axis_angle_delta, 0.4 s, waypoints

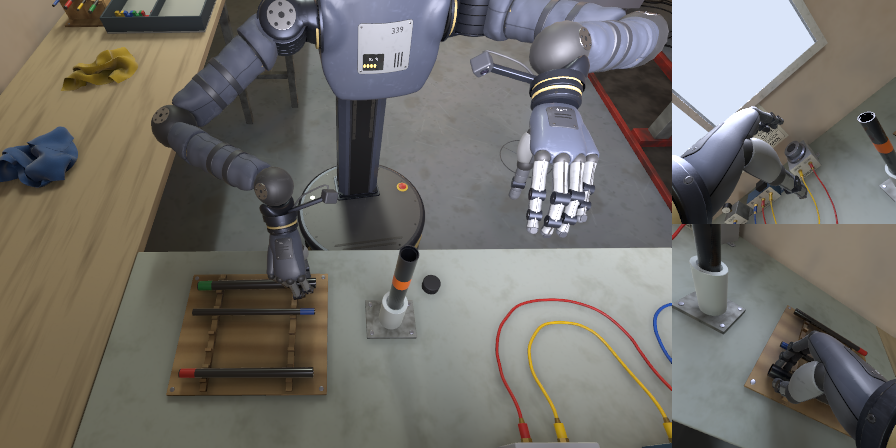R 567 -243 797, 3 18 -98, 99 -14 0, 16, tips 15 31 124, 23 62 126, 6 62 126, -10 41 58, -20 38 54. L 653 74 1111, 47 -16 -87, -82 28 -50, 96, tips 15 12 123, 21 -106 124, 4 -106 125, -13 -107 122, -28 -104 102. Base. Camera 927 -221 1530, -56 7 -83, 14 99 -1

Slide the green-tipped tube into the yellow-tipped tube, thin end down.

right position: 0.0 0.1 1.8; rotation: -0.32 0.88 -0.35 0.1; gripper: 0.1; thumb: 0.2 2.2 -0.8; index: -0.2 -1.3 -0.5; middle: -0.1 -1.4 -0.6; ring: 0.0 0.0 0.0; little: 0.1 0.0 0.0
left position: 0.0 0.0 0.0
